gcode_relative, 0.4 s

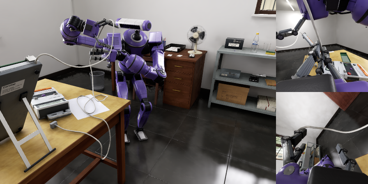R 630 -282 1210, 50 83 -25, 13 -36 -92, 108. L 541 -397 1094, 52 -83 20, -86 -50 15, 2. Camera 1815 -473 1376, -88 26 -40, 28 96 1

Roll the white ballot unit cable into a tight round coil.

T1 G91 G1 X-37.7 Y1.2 Z-7.6 A2.4 B2.8 C5.6 S108.4
T2 G91 G1 X6.8 Y-16.4 Z-9.2 A-0.5 B-8.9 C-1.4 S0.0
